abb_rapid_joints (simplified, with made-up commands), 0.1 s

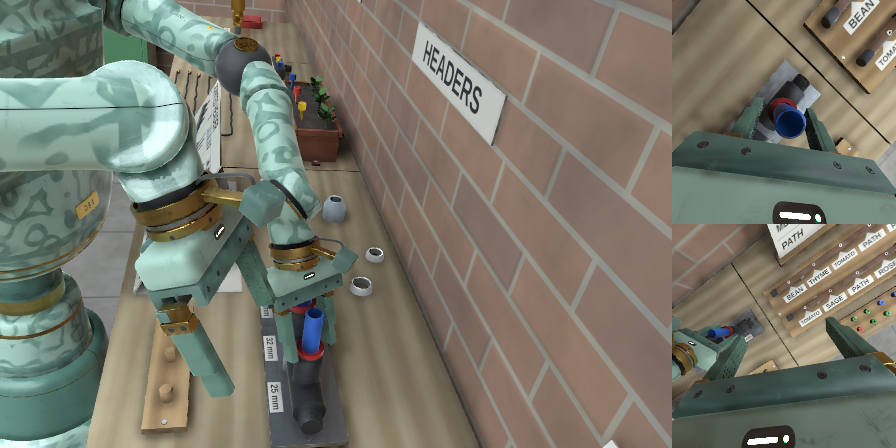R joints 123 62 -118 110 -120 79 27, 518 -327 305, 43 -1 -90, 0 -100 1, 110. L joints 84 -8 -105 55 -119 60 15, 554 -123 106, 31 -26 -91, -64 -77 1, 57. Torso joints 399. Base. Camera 630 -683 672, -10 84 -54, 97 19 12
T_ROB_R: MoveAbsJ [123.5,61.7,-117.8,109.9,-119.8,79.0,26.9], v10, fine, tool0;
T_ROB_R: g_MoveTo 110.0;
T_ROB_L: MoveAbsJ [83.7,-8.4,-105.2,54.6,-119.1,60.1,14.6], v10, fine, tool0;
T_ROB_L: g_MoveTo 56.7;
Set_torso [398.6];
Set_base [0.0,0.0,0.0];

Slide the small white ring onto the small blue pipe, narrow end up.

T_ROB_L: MoveAbsJ [84.9,-7.6,-105.1,56.5,-119.0,60.9,15.2], v80, fine, tool0;
T_ROB_L: g_MoveTo 60.7;
Set_base [0.0,-0.2,0.0];
